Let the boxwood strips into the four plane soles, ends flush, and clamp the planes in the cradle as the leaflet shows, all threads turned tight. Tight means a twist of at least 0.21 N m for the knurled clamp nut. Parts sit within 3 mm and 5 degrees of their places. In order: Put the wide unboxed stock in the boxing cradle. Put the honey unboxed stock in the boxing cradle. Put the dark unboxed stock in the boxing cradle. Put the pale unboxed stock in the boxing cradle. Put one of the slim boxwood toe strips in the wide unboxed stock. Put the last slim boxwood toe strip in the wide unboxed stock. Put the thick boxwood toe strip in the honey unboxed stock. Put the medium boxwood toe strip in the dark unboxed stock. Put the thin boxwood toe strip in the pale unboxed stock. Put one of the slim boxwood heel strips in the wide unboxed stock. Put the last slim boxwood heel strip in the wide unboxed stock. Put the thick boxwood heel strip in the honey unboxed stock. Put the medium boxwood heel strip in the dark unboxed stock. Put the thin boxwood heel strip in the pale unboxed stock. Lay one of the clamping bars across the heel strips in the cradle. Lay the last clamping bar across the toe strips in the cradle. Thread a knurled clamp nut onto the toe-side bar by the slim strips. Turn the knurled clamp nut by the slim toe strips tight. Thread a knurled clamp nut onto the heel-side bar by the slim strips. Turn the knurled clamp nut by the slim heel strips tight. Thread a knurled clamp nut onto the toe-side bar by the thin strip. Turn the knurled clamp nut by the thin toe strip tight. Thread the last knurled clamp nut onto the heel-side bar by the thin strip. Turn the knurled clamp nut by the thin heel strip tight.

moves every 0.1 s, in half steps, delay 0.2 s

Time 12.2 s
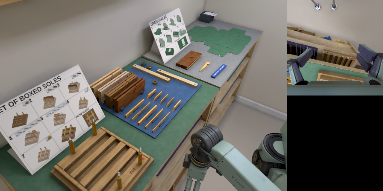C540 R553682352500600500466500406120e613640287

hold
R499498502
R496494507502498501500
R491484516506496500500
R486472527511494499500e474504503
R483460539515492500500e463506506
R480450550519490499500e456504511
R479436563524488496500e448504515
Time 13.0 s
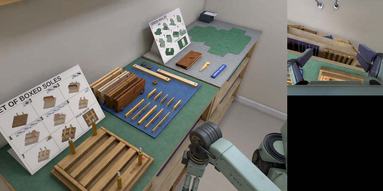C540 R551678355500600505469504405120e610640288

R480424571529488493500e438506520
R484412579532488490500e433504525
R491398585535488487500e427504532
R500386589538490482500e423506539
R509376588540492474500e419508546
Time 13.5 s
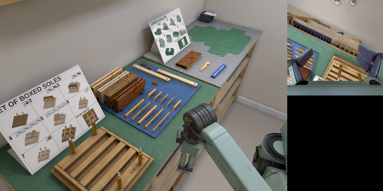C540 R546660372503596526479527406120e596640293

R519366582543496466500e417508554
R529356574544500460500e416506562
R535352562541506455500e419510569
R539350546539512449500e421510576
R538350529536518444500e423510584
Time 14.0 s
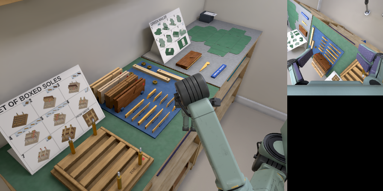C540 R550626394523578559497561421120e575641306

R533356509531526440500e429512590
R525364490526532437500e436512594
R513372475522538436500e444512599
R498388464517544438500e452512599
R481404455513548439500e458512600
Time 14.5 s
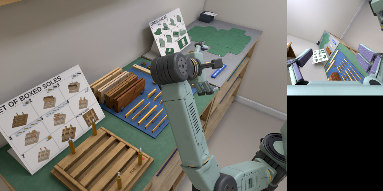C540 R558587399565536567521577439120e556642329

R465424455509552444500e466514599
R450442455506554448500e473514596
R440456461505554454500e481512592
R432472469503554459500e488510588
R429486478502552463500e490512582
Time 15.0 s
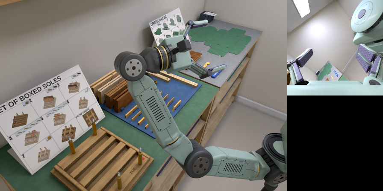C540 R552564388594488533532568434120e547644354

R431498487502548469500
R432504491501544473500
R440508498500538477500
R451510503500530484500
R459510505501524488500
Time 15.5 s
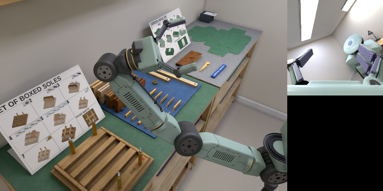C540 R534561383591459491520561423120e545645374

R476506504502516492500
R487504501501508496500
hold
hold
hold
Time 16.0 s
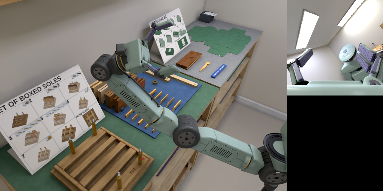C540 R525563384583451475511560420120e546646382

R502500499500502500500
R510496494503508503500
R523490486506518510500
R537484477508530515500
R547486465513540522500e512490545
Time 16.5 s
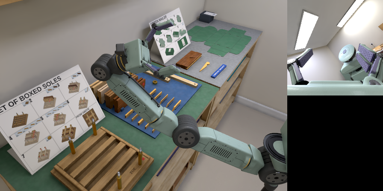C540 R526563383583452472509560421120e546646382

R548492453517548530500e519484557
R548500439523556537500e528478564
R539516426528562543500e527478566
R522536421534564549500e535478568
R500560423541562553500e544474574
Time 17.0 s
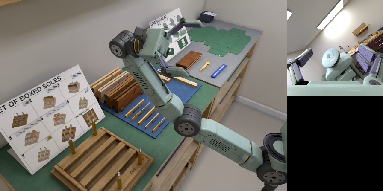C540 R538560373574476437465567434120e550642394

R480586430550560558500e551472577
R458612449559554556500e556474576
R440632477566546554500e561474571
R427650509572538549500e566476570
R426658542572528539500e567478564
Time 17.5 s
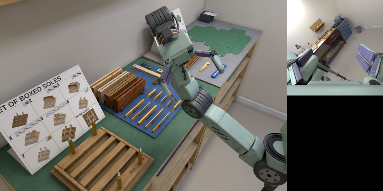C540 R536578354529534411414551491120e561637412

R432664573575520529500e571478559
R446660599574514518500e571478551
R462648616570508509500e567478541
R481634621562504501500e563482536
R496622619555500495500e558486531
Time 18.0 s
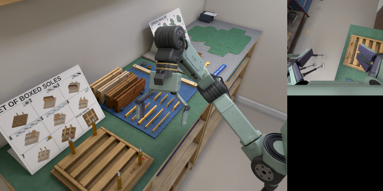C540 R519619366492586449406511533120e578632429

R508598606544498491500e547488524
R516580594536498489500e541490518
R516556571525498490500e530492510
R511538549517498492500e521494506
R506518524509500496500
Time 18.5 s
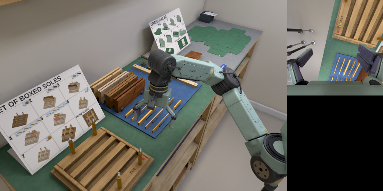C540 R518649395496600492406499534120e592629437

hold
hold
R501500498
hold
B502499498
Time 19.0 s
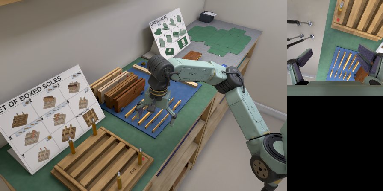C540 R520654402500600500406500534120e595628437

B510497493
B523493486
B535489478
B546485470
B553483465
B559481461
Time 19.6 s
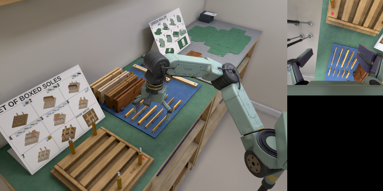C540 R515654413499600500407499538120e592628446

B562479459
B563479458
B559480461
B553483465
B544486471
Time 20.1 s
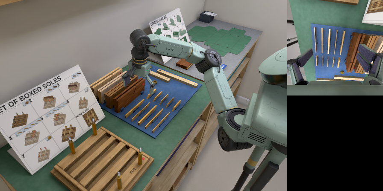C540 R501654457500600500414500550120e582628479

B534489477
B522493485
B510497493
hold
hold
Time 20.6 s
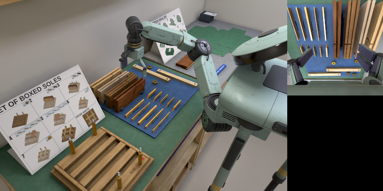C540 R495655489500600500419500559120e577628502

hold
hold
hold
hold
R487508503500500500460
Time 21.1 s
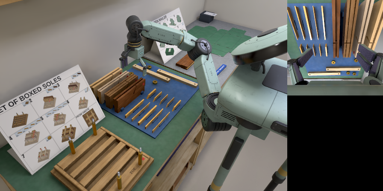C540 R495654489500600500419500559120e577628503

R469520508500500500460
R451532511500498500460
R442538515500498500460
R442538513500498500460
R449538513500500500460
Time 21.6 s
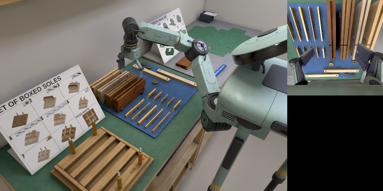C540 R489658491500600500419500558110e572630503

R469536508502500501460
R484534504501500502464
R494526500
R498516501
hold
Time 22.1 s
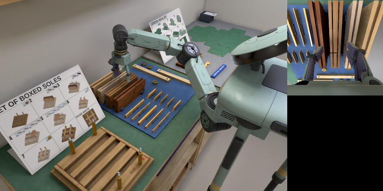C540 R478668493500600500418500558065e563635503

hold
hold
hold
hold
R502514499
R503526497
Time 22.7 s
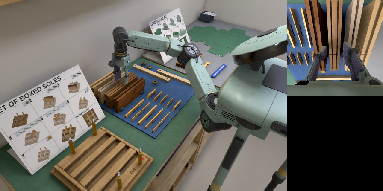C540 R478670494500600500418500558048e564636503

R501534498
R500534500
R500532500
R500528500
R500516500
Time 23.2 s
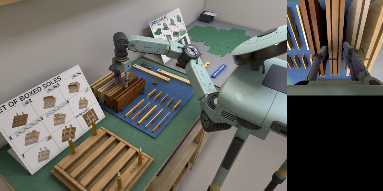C540 R478678493500600500418500558048e565639506

hold
hold
R500500500500500500482
hold
hold
hold
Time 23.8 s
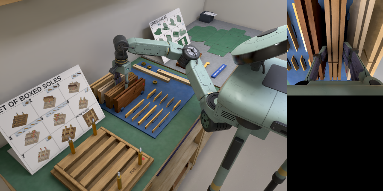C540 R478680493500600500418500558046e565640506

hold
hold
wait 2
R500478500
R501452498
R501418496
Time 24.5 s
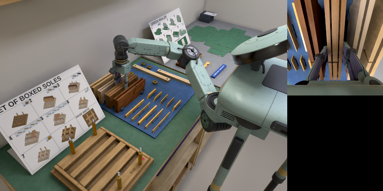C540 R478680493500600500418500558040e565640506

R504398495500500500500
R513390483
R524400465
R539422442
R552446425
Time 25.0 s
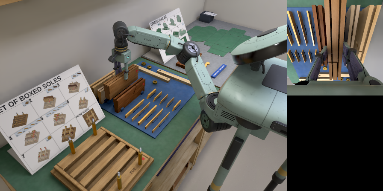C540 R479660492500600499418500558040e563631501

R558472412498500499500
R557490406e528496506
R542500400e504508507
R523504394498498501500
R496506393e456504488
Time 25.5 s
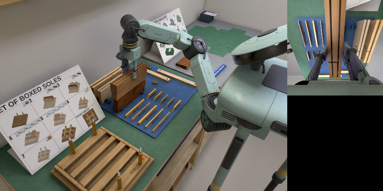C540 R492648472499600500419499558040e570624499

R476508394e431508479
R455510400496500499500
R443512405e416508460
R440512409498500501500e410516456
R436512408e413512447
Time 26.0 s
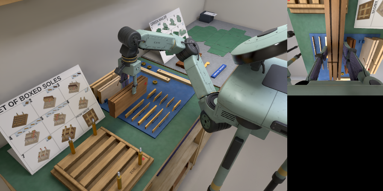C540 R490650445499600498418500558040e558625494

R438510410499500504500
R438510408
R438510410497500503500e421520433
R436512408e420528428
R436514410
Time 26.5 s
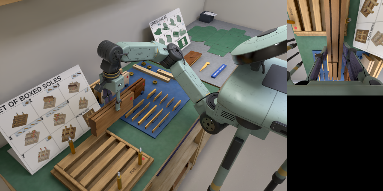C540 R474654421498600497418500558040e536626479

R438512410
R444510418499500504500
R451512430
R465522453
R480532474498500501500
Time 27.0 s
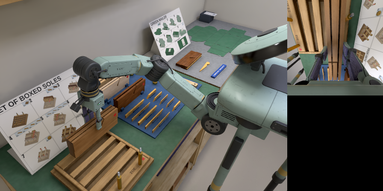C540 R458657397498600496418500558040e519630458

R492530492
R498520501
hold
R500500500
hold
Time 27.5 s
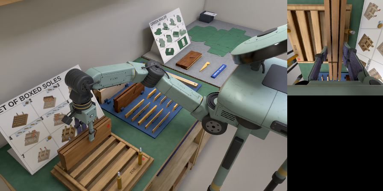C540 R453664391497600495418500558040e515634453

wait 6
R502494499
hold
hold
hold
R500498500
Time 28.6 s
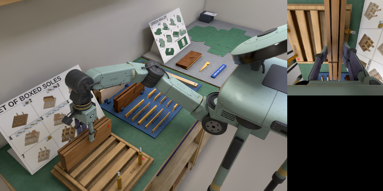C540 R453665390497600495418500558040e515634453

R500502500
R500506500
R499508502502502501500
R499506502
R502506501
R502508501
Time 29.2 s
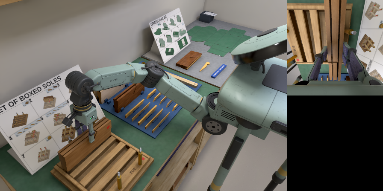C540 R453666390497600496418500558040e515634453

R502508501
R501506502
R503506503
R503506503
R502506501
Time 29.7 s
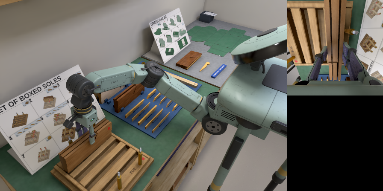C540 R453669391497600496419500558040e515636455

R502506501501500498500
R500508500503500497500
R500508500
R499506498503500497500
R499504498503500497500
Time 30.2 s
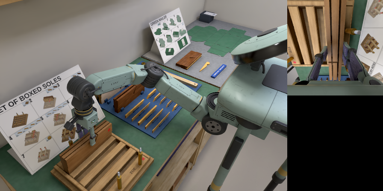C540 R453672391497600497418500558040e515637455

R499506498505500497500
R499506498
R499506498
R501506498501500498500
R500506500
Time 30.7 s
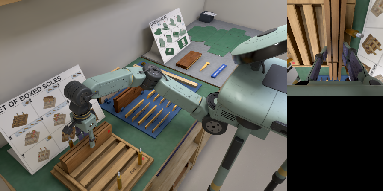C540 R452674390500600500418500558040e513637453

R500506500
hold
hold
hold
R500498500500500500500
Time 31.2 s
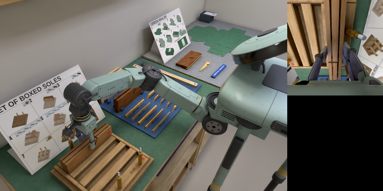C540 R452676390500600500418500558040e513638453

hold
hold
hold
R500496500
hold
hold
hold
R500500500500500500510
R500500500500500500505
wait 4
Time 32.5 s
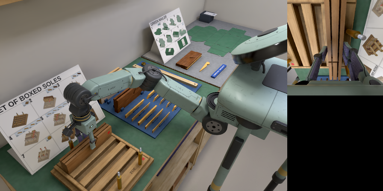C540 R452676390500600500418500558045e513638452

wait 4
R500482500
R500458500
R502428507
R504408516500500500497
R508404538
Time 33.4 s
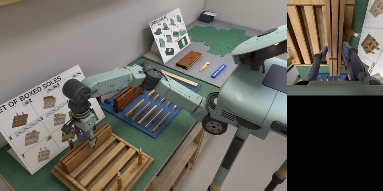C540 R452670390500600500418500558045e513637451

R511418559
R515438581
R519454597
R519474603
R519484605
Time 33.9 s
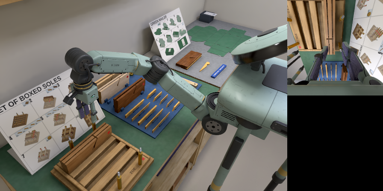C540 R455649405500600500418500558042e519627452

R518490607
R518492609
R515496610e542496557
R511500609e541498549
R507506608e535504545
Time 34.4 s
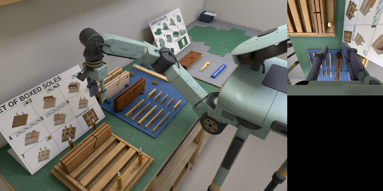C540 R460645433500600500418500558042e529626470

R504512607
R499518610
R495524607
R492530606
R488532603
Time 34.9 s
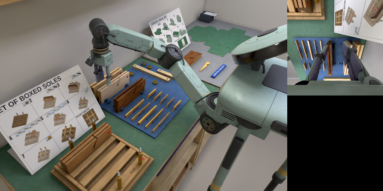C540 R461648462500600500418500558042e538628482

R487534600
R487536600
R486538604
R485538600
R487534586
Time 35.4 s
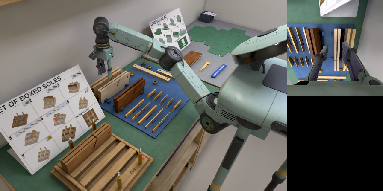C540 R458657489500600499418501558042e540634488

R487532575
R489532555
R493534533
R497528512
R499520504
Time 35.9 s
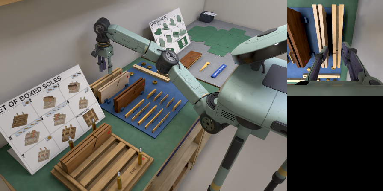C540 R455666509501600499418501558042e536639489

hold
R500504500
hold
hold
hold
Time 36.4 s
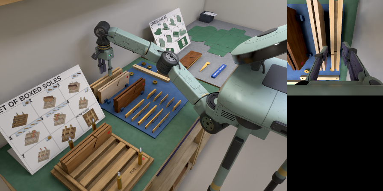C540 R455670510500600500418500558042e537641491

R498512499
R496526499
R496534499
R498536499
R500532500499500502500
R501528502
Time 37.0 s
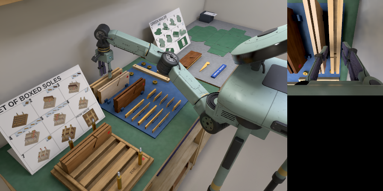C540 R454674510500600500418500558042e538643492

R500516500
hold
R500500500
R502500501500500500481
hold
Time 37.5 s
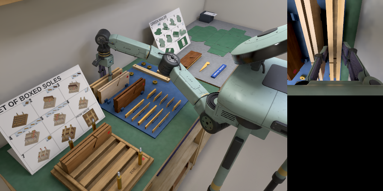C540 R454680510499600500418500558042e540646495

R500500500
hold
hold
hold
hold
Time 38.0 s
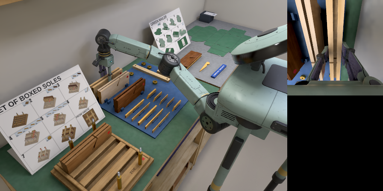C540 R454680510499600500418500558034e540646495

hold
R500478500
R500450500501500502500
R504416495504500507500
R510394486504500507500
R520390472504500507500
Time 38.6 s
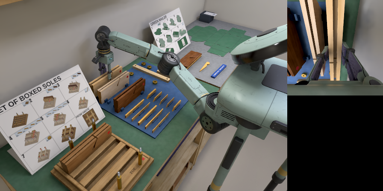C540 R454674510499600500418499558034e539644494

R531400455503500505500
R546420440
R556438426
R562460418498500499500
R566476410497500497500
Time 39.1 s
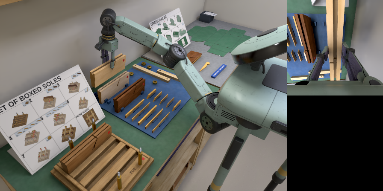C540 R462650499494600503419493558034e545631491

R569484409495500496500
R567486409495500496500
R567486407495500496500
R564488404495500495500
R552490400
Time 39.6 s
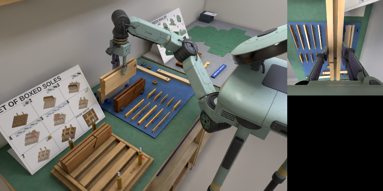C540 R479644475495600501419495558034e558626496

R542494393497498497500
R529496390495498496500
R513500387e465490476
R494504386496500499500e444498470
R480506386e430504462
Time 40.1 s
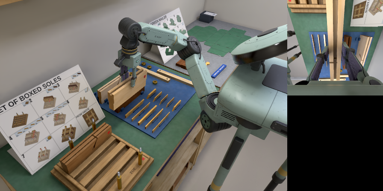C540 R491643448497600499418499558034e561622494

R468508391e424504452
R457512395498500501500e424506444
R450514397e426506438
R447512400498500501500e419518434
R447512400e418524428
